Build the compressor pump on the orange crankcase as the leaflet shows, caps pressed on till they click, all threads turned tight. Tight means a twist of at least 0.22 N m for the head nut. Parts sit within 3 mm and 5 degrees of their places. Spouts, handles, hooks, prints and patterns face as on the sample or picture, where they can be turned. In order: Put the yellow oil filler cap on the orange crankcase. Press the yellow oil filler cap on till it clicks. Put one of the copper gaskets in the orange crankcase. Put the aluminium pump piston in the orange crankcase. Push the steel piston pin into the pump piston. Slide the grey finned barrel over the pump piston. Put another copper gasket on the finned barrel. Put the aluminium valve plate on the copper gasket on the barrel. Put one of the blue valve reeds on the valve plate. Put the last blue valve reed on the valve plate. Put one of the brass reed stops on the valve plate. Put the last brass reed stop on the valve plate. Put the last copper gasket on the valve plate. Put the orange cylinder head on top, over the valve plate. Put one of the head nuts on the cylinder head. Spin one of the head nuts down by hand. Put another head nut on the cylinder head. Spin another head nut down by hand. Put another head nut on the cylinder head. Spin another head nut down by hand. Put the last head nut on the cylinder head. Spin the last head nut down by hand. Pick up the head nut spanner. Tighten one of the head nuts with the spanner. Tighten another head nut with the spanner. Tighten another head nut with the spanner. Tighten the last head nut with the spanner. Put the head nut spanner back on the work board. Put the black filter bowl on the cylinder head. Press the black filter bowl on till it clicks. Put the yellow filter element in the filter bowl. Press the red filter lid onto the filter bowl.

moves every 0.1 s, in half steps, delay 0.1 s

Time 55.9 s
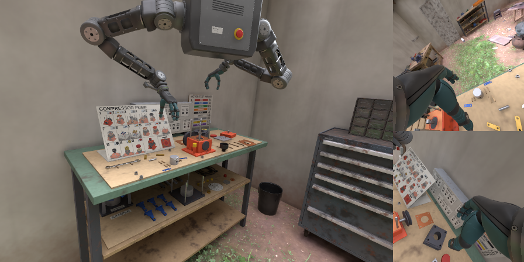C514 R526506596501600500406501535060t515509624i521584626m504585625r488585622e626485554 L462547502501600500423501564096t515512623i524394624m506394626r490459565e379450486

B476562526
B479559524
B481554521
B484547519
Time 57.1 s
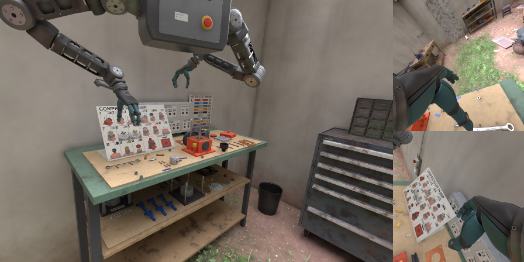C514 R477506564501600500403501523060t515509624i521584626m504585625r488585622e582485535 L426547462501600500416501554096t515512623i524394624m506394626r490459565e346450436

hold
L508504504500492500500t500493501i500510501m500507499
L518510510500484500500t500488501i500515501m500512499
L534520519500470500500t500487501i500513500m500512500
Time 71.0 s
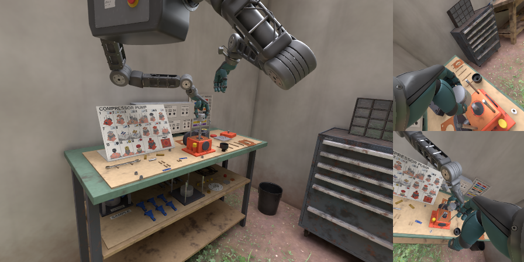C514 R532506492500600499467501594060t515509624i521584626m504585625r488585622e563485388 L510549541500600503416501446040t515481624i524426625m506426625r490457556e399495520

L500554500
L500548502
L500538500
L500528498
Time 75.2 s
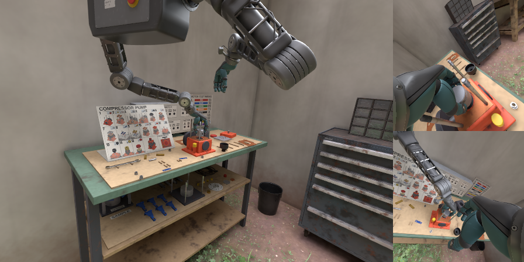C514 R532506492500600499467501594062t515506625i520589626m504576623r488580621e563485388 L510572541501600503416503445040t515481624i524426625m506426625r490457556e402499513

Rt500484498i495514497m501474461r503465451
Ri497508498m501489473r502485459
Rr501498479
Rm501499494
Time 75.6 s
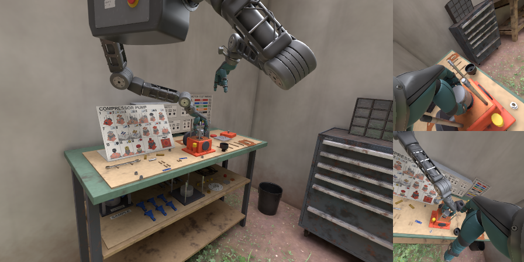C514 R532506492500600499467501594072t515488623i515606623m506544579r490540568e563485388 L510572541501600503416503445040t515481624i524426625m506426625r490457556e402499513

Rm500500495r500500498
R496504500t500511501i500488502
R488512500500500502500
R472528501498500506500t500513500i500487500
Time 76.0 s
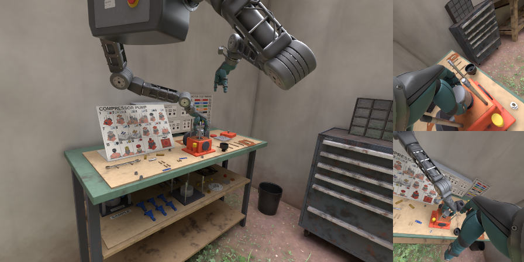C514 R531507492500600499467501594062t515494624i515599625m506544574r490540566e563485388 L510572541501600503416503445040t515481624i524426625m506426625r490457556e402499513

R456546501496498510500t500510496i500489491
R444560501496498512500t500512489i500488486
R440566500496498514500t501512484i501489484
R436568500496498514500t501510486i501490490
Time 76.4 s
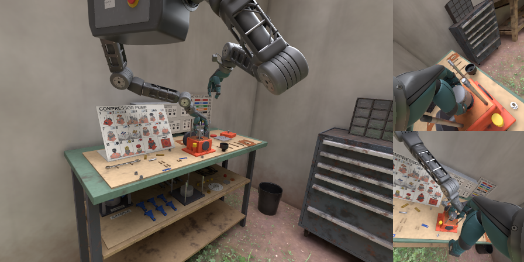C514 R520519492492600496466501594035t516512614i516580612m506544574r490540566e557491387 L510572541501600503416503445040t515481624i524426625m506426625r490457556e402499513

R436568502494498514500t501512492i501490496
R436568500494498514500t501510497i501490499
R436568500496498514500t501511499i501490500
R436570500496498514500i501495500
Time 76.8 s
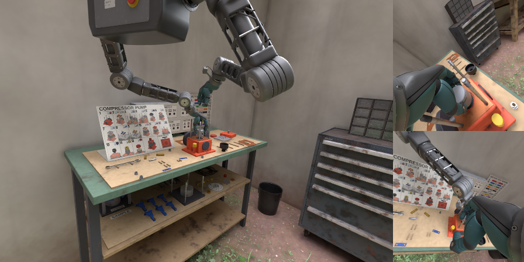C514 R508531492484598492464502593018t517523606i517569608m506544574r490540566e551495388 L510572541501600503416503445040t515481624i524426625m506426625r490457556e402499513

R436570500496498514500t501505500i501496500
R438570502496498512500t500500499i501496499
R438570500496498512500t500505497i502486494m500500498r500500498
R438572502496498514500t500501500i499500500m500500501r500500499e454522509
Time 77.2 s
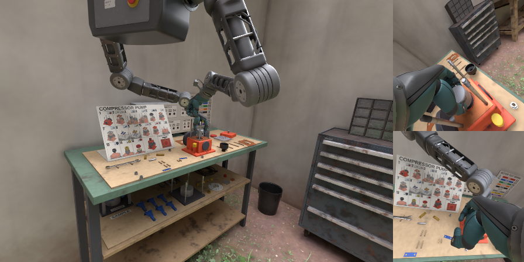C514 R495545492475596489463501593009t517529606i518562607m506544574r490540566e543500389 L510572541501600503416503445040t515481624i524426625m506426625r490457556e402499514

R440572500496498514500t501508498i501494498m500500499r500500499
R440574500496498512500t500499502i499507503m500500502r500500501
R442574500494498512500m500500501
R442574502494498512500
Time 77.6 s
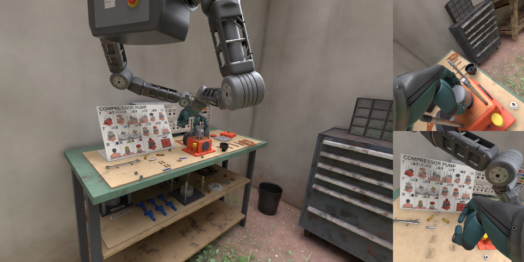C514 R482561492466593485461501592003t518534605i519560607m506543574r490540565e534504392 L510572541501600503416503445040t515481624i524426625m506426625r490457556e402499513

R444574503496498512500
R444574501496498512500t500499500
R444574501496498512500
R442574502496498512500
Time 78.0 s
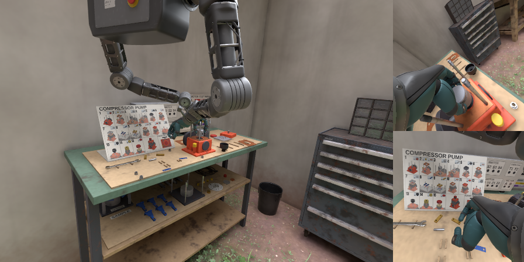C514 R470576492459589480459502591007t517531606i518564608m506543574r490540566e527507397 L510572540501600503416503445040t515481624i524426625m506426625r490457556e402499513

R442576502496498512500
R446576503496498510500
R448576501496498510500
R456564501496500508500
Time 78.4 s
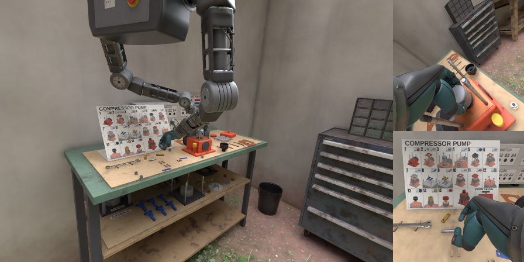C514 R457593492451584476458501591008t517531606i518564608m506543574r490540566e517510409 L510572541501600503416503445040t515481624i524426625m506426625r490457556e402499513

R468546501498500506500
R484528502
R494512500
hold
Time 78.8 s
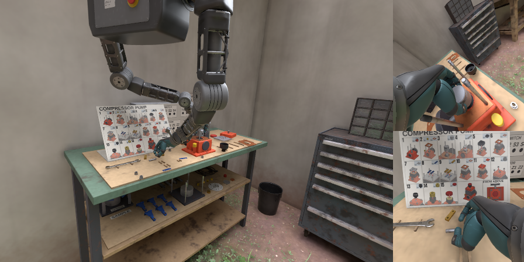C514 R452600492449582475457501591008t517531606i518564608m506543574r490540566e513510414 L510572541501600503416503445040t515481624i524426625m506426625r490457556e402499513

R500500500498500500500
hold
hold
R492514500
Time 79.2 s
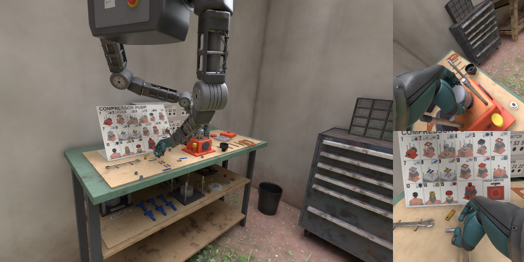C514 R452600492449582475458501591008t517531606i518564608m506543574r490540566e513510414 L510572541501600503416503445040t515481624i524426625m506426625r490457556e402499513

R488530500
R488536500502500500500
R496532500
R502522500
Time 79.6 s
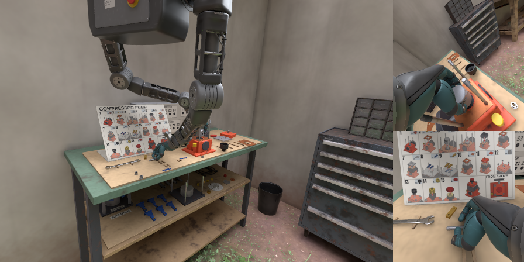C514 R450605492449582475457501590008t517531606i518564608m506543574r490540566e510510418 L510572541501600503417503445040t515481624i524426625m506426625r490457556e402499513

hold
hold
Rr500501502
Rt500505500i500495500
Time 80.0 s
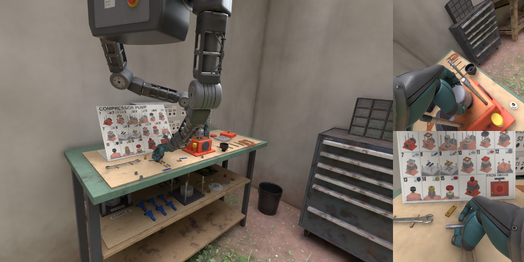C514 R450606492449583476458500591008t518531606i518564608m506543574r490539564e509510419 L510572540501600503416503445040t515481624i524426625m506426625r490457556e402499513

R502504498
Ri501495500
R502502498i501495500
Ri501495500
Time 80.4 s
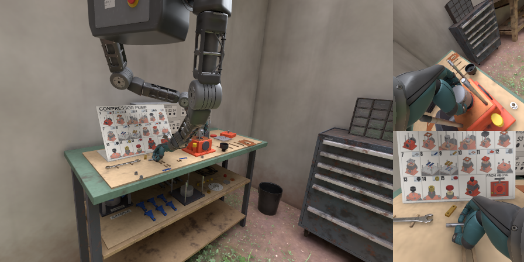C514 R450606492449583476458500591001t518535606i519559608m506543574r490540565e509510419 L510572540501600503416503445040t515481624i524426625m506426625r490457556e402499513

Rt500497500i500499499
Rt500500498i500498498m500500498r500501499
R502494498t500503498i500498498m500500497r500500497
R502484498t500505498i500496498m500500497
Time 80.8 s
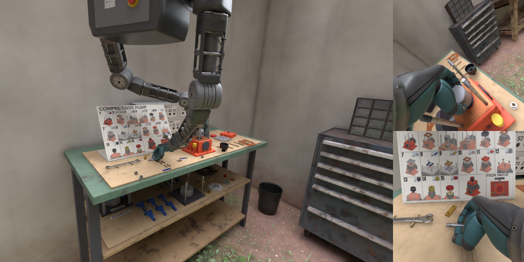C514 R450606492449583476458500591000t518535605i519556607m506543573r490540564e509510418 L510572541501600503416503445040t515481624i524426625m506426625r490457556e402499513

R500468498t500503499i500497499m500500497r500500497
R498456500t500501500i500498500m500500497r500500497
R500450500m500500497
R500454500m500500497r500501498
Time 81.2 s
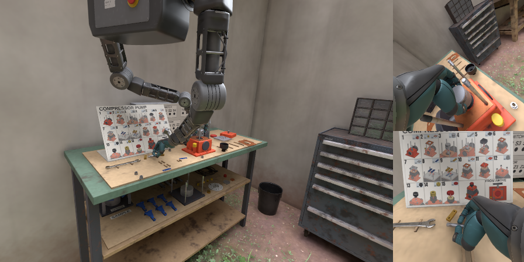C514 R450599492449582475457501591000t518535606i519556608m506544569r490540561e512510415 L510572541501600503416503445040t515481624i524426625m506426625r490457556e402499514

R500464500t500502499i500497499m500500499 L500500500
R500478500
R500490500
hold
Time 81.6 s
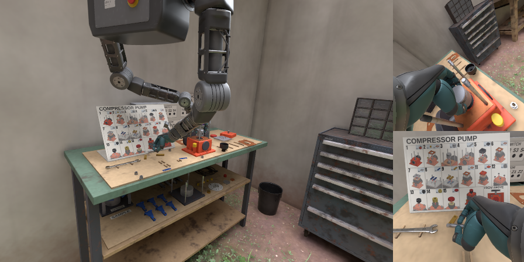C514 R450593492449582475457501591000t518535606i519555608m506544568r490541559e514510410 L510572541501600503416503445040t515481624i524426625m506426625r490457556e402499513

hold
R510490504498504500500
R522478507494510500500
R542458513490520498500
R558444518486530496500
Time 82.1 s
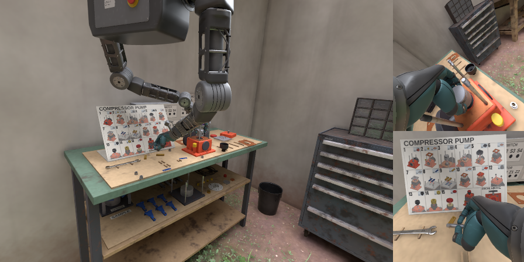C514 R453590493448582476462503592000t518535606i519555608m506544568r490541559e516510407 L510572541501600503416503445040t515481624i524426625m506426625r490457556e402499513

R567432524484536496500
R571430524482536496500
R573428524482536496500
R573426526482538496500t500504499i501496498m500500499e491498474
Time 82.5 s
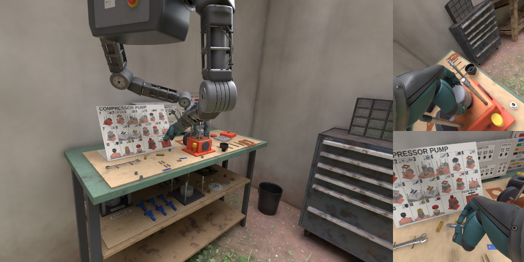C514 R465578497446581479482513598000t518535606i519555608m506544568r490541559e518509401 L510572540501600503416503445040t515481624i524426625m506426625r490457556e402499513

R571426524482538496500t500503499i501497498
R571428524482538494500i501496498
R573428524482538494500t500504498m500501499r500501499e510498502
R573428526482538496500e526498513
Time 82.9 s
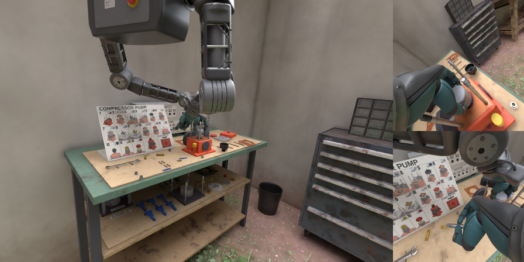C514 R480563502444581484510526596000t518535606i519555608m506544567r490541559e516509397 L510572541501600503416503445040t515481624i524426625m506426625r490457556e402500513

R575430526482536498500t500503499i500497498e523500521
R583428536484538502500
R587434540482542506500t501504498
R589464532478546507500i501496498m500500499r500500499e529500539
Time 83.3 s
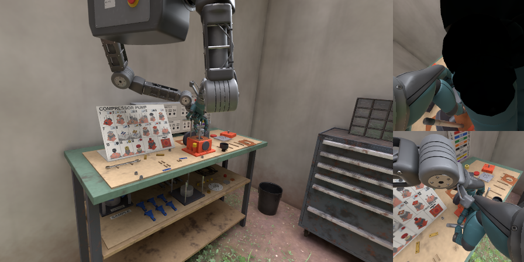C514 R495549507441580490535536586000t517535606i519555608m506544566r490542558e520509400 L510572541500600500416500445040t515481624i524426625m506426625r490457556e403499515

R593490532480550509500t500503499i500497499e535498537 L502498500506500498500
R597514533480550509500m500500501r500500501e525498535
R579536526484542512500e525496529
R565550522488534510500r500499502e527494521
